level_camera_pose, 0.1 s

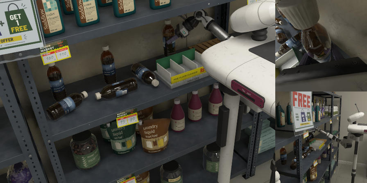R 108 749 1692, -81 58 7, 8 -1 100, 57. Base. Camera 1881, -5 54 84, 100 10 0
R527687673419558507508499600057 B500500500

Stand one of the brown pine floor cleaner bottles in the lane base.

R523686671424557529536500593049
